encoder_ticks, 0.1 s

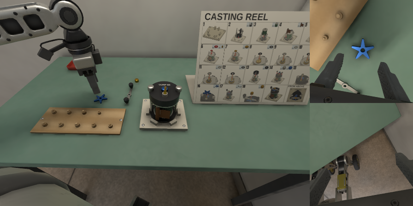R joints 130 64 -103 95 -71 112 -148, 400 -357 1075, 0 0 -100, 0 -100 0, 110. L joints 114 77 -107 112 98 -94 -11, 379 359 924, 0 0 -100, 71 70 -1, 58. Torso joints 328. Base. Head 22 45. Camera 115 30 1203, 65 26 -71, 37 -93 0
3523,2780,880,3126,1244,3318,366,110,3344,2919,828,3320,3160,982,1926,58,328,0,0,2048,2295,2563

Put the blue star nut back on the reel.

3523,2781,880,3126,1244,3318,366,110,3301,2928,811,3327,3122,1034,2043,58,328,0,0,2048,2295,2563
